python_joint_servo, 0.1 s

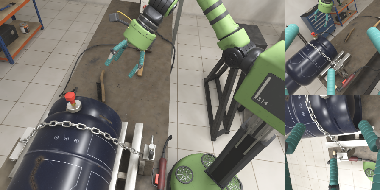R joints -4 126 19 106 -75 62 59, 508 -385 1345, 59 -11 -80, -42 -89 -19, 85. L joints 68 44 -7 122 -59 68 6, 336 83 1503, 9 -99 -7, -99 -9 8, 102. Torso joints 861. Camera 776 39 1765, -45 -50 -74, -78 62 6
right.servo_j([-0.065, 2.203, 0.328, 1.853, -1.304, 1.076, 1.023])
right.gripper.move(0.085)
left.servo_j([1.188, 0.761, -0.128, 2.131, -1.027, 1.180, 0.097])
left.gripper.move(0.102)
torso.move(0.861)

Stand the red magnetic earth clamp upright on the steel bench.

right.servo_j([-0.387, 2.350, 0.416, 1.515, -1.165, 1.050, 1.025])
right.gripper.move(0.078)
left.servo_j([1.189, 0.760, -0.129, 2.129, -1.027, 1.180, 0.095])
